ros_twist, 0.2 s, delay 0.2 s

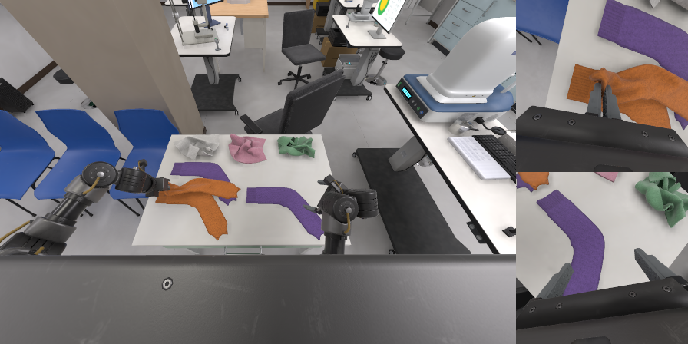R 413 -228 916, 49 38 -79, 80 -56 22, 110. L 468 409 869, 35 -1 -94, 7 -100 3, 5. Base. Camera 119 0 1553, 53 0 -85, 0 -100 0

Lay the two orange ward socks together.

right_twist: {linear: {x: 0.000, y: 0.000, z: 0.000}, angular: {x: 0.00, y: 0.00, z: 0.00}}
right_gripper: {position: 0.110}
left_twist: {linear: {x: -0.007, y: 0.032, z: -0.025}, angular: {x: 0.03, y: 0.17, z: -0.04}}
left_gripper: {position: 0.007}
cmd_vel: {linear: {x: 0.000, y: 0.000}, angular: {z: 0.00}}
